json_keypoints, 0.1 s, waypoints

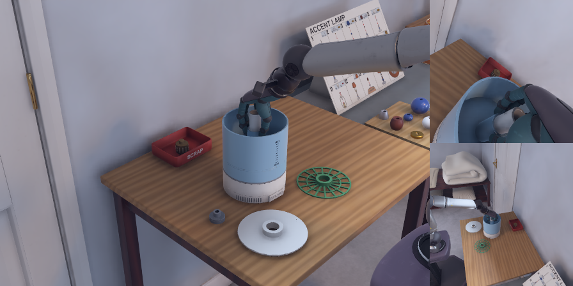R 549 63 166, 0 0 -100, 100 0 0, 28, tips 15 25 124, 25 68 125, 6 69 125, -10 42 56, -22 42 51. Base. Camera -273 967 867, 63 -59 -52, -69 -72 -2
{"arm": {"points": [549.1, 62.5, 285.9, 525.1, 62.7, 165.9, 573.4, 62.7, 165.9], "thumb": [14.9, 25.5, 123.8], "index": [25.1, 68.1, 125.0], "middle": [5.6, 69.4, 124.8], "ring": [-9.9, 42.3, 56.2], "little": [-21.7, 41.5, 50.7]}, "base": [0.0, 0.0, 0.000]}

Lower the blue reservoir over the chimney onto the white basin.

{"arm": {"points": [549.6, 62.3, 286.6, 531.9, 62.6, 166.7, 566.4, 62.5, 166.5], "thumb": [17.5, 57.3, 111.8], "index": [22.6, 53.4, 120.8], "middle": [6.0, 54.8, 119.0], "ring": [-10.3, 41.7, 56.4], "little": [-21.0, 40.7, 51.1]}, "base": [0.3, 0.7, 0.001]}
